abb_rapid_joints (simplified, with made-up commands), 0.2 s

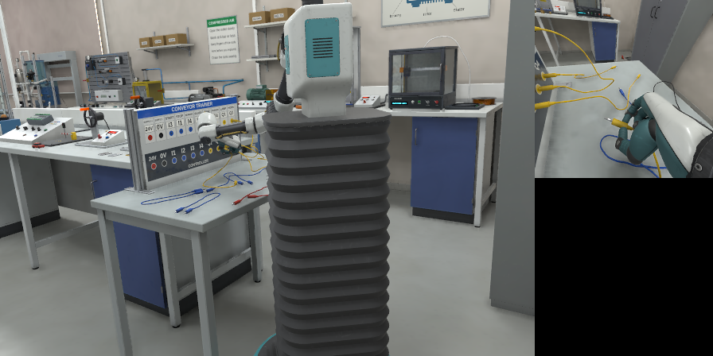R joints 6 37 73 -1 -110 164, 266 -634 876, 7 -48 -87, -98 -18 2, 1, tips 17 35 106, 19 56 108, 7 45 63, -10 43 56, -22 42 51. Torso joints 432. Base. Camera 233 1337 1256, -6 -97 -25, -100 8 -6
MoveAbsJ [6.1,37.5,72.9,-0.9,-109.9,164.4], v10, fine, tool0;
g_MoveTo 0.9;
Set_thumb [17.5,34.7,105.8];
Set_index [18.6,56.3,107.5];
Set_middle [6.8,44.9,62.8];
Set_ring [-10.0,43.5,55.6];
Set_little [-22.1,42.1,51.0];
Set_torso [431.8];
Set_base [0.0,0.0,0.0];

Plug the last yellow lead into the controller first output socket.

MoveAbsJ [6.1,37.4,72.9,-1.0,-110.0,164.3], v40, fine, tool0;
g_MoveTo 0.0;
Set_thumb [17.7,39.8,103.7];
Set_index [19.6,51.0,104.6];
Set_middle [6.8,45.0,62.7];
Set_ring [-10.1,43.7,55.3];
Set_little [-21.7,42.2,51.2];
Set_base [-3.3,-6.5,0.0];
